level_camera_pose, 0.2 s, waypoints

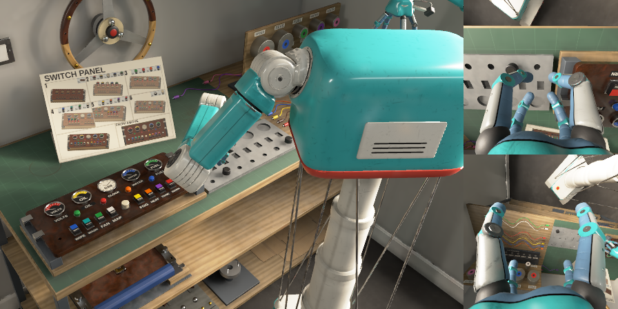R 536 637 1439, 0 100 0, -100 0 -9, 126, tips 0 -73 123, 72 0 123, 0 72 123, -72 0 123. L -7 1006 1238, 1 100 1, -7 2 -100, 37, tips 0 25 123, 25 0 123, 0 -25 123, -25 0 124. Base. Camera 1111, 4 62 79, 100 -6 0
R634659610500600500400500491126t500500500i500500500m500500500r500500500 L498751560501600501493502400037t500500500i500500500m500500500r500500500 B500500500

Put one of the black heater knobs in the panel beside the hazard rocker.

L507756566501600502492502400038
